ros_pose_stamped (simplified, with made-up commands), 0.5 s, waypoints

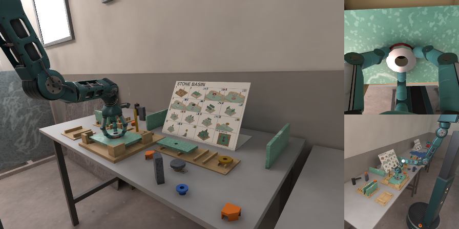R 374 287 58, 1 0 -100, -18 -98 0, 46, tips 0 -31 153, 27 15 152, -28 16 152. Base. Camera 224 -661 383, 42 87 -26, 89 -45 -7
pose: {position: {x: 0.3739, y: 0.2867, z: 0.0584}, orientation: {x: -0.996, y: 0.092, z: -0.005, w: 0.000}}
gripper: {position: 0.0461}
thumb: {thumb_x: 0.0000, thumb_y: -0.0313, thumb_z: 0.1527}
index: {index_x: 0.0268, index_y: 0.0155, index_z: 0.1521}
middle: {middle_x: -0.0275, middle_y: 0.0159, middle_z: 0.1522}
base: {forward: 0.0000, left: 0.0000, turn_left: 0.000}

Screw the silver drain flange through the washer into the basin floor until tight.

pose: {position: {x: 0.3745, y: 0.2874, z: 0.0594}, orientation: {x: -0.958, y: 0.287, z: -0.001, w: 0.002}}
gripper: {position: 0.0311}
thumb: {thumb_x: 0.0000, thumb_y: -0.0193, thumb_z: 0.1489}
index: {index_x: 0.0141, index_y: 0.0084, index_z: 0.1473}
middle: {middle_x: -0.0144, middle_y: 0.0068, middle_z: 0.1474}
